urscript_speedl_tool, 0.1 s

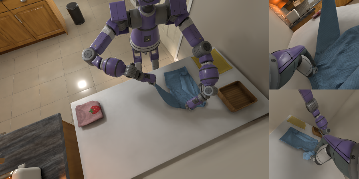R 50 835 490, 16 99 0, 99 -16 -2, 0, tips 17 41 123, 17 57 124, 6 45 63, -11 43 56. L 334 1018 371, 0 100 0, 90 0 43, 0, tips 16 -38 122, 17 -54 122, 7 -44 71, -10 -40 63. Base. Camera 1833, -8 88 47, 100 9 0

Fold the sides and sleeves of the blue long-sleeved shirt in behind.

speedl(in_tool([-0.008, -0.038, 0.031, 0.05, -0.02, 0.04]), a=5) # right
rq_move(255) # right
set_thumb([0.000, 0.000, 0.000]) # right
set_index([0.000, 0.000, 0.000]) # right
set_middle([0.000, 0.000, 0.000]) # right
set_ring([0.000, 0.000, 0.000]) # right
speedl(in_tool([-0.006, -0.002, 0.001, 0.00, 0.00, -0.11]), a=5) # left
rq_move(252) # left
set_thumb([0.000, 0.000, 0.000]) # left
set_index([0.003, -0.009, 0.005]) # left
set_middle([0.000, 0.000, 0.000]) # left
set_ring([0.000, 0.000, 0.000]) # left
set_base([0.000, 0.000, 0.00])
